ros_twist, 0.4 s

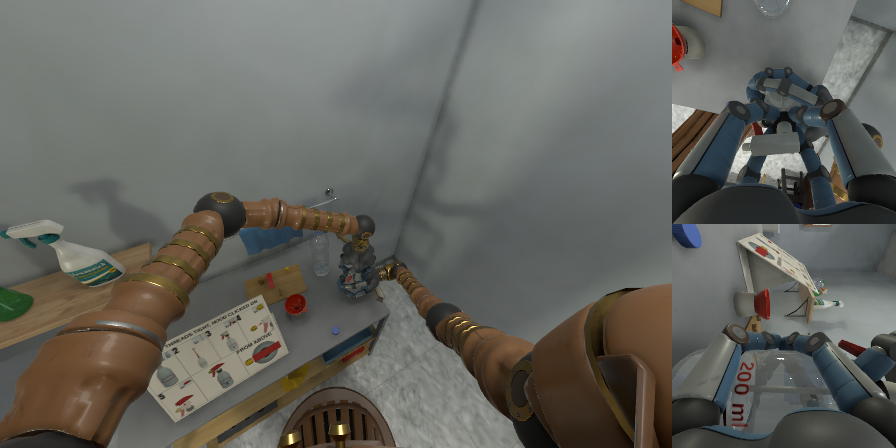R 582 -97 132, -13 99 1, 70 9 71, 4, tips 0 -18 174, 5 -4 173, -5 5 173, -19 1 171. L 590 -163 211, 0 2 -100, 98 -18 0, 25, tips 0 22 177, 22 0 177, 0 -23 177, -23 0 178. Base. Camera 118 -14 1038, 67 -9 -74, -14 -99 0

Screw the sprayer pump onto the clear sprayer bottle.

right_twist: {linear: {x: 0.000, y: 0.000, z: 0.000}, angular: {x: 0.00, y: 0.00, z: 0.00}}
right_gripper: {position: 0.000}
right_thumb: {thumb_x: 0.000, thumb_y: 0.000, thumb_z: 0.000}
right_index: {index_x: 0.000, index_y: 0.000, index_z: 0.000}
right_middle: {middle_x: 0.000, middle_y: 0.000, middle_z: 0.000}
right_ring: {ring_x: 0.000, ring_y: 0.000, ring_z: 0.000}
left_twist: {linear: {x: 0.000, y: 0.000, z: 0.000}, angular: {x: 0.00, y: 0.00, z: 0.00}}
left_gripper: {position: 0.011}
left_thumb: {thumb_x: 0.000, thumb_y: 0.000, thumb_z: 0.000}
left_index: {index_x: 0.000, index_y: 0.000, index_z: 0.000}
left_middle: {middle_x: 0.000, middle_y: 0.000, middle_z: 0.000}
left_ring: {ring_x: 0.000, ring_y: 0.000, ring_z: 0.000}
cmd_vel: {linear: {x: 0.000, y: 0.000}, angular: {z: 0.000}}
